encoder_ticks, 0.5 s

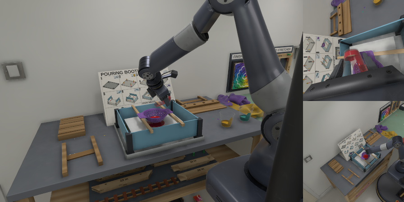R joints -38 33 89 -47 62 147, 511 171 162, 46 -46 -76, -89 -21 -41, 57. Torso joints 499. Base. Camera -238 467 443, 90 -28 -34, -31 -95 -4
1616,2421,3065,1512,2749,3721,57,499,0,0,2048

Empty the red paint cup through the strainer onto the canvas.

1712,2325,3119,1697,2623,3603,55,499,0,0,2048
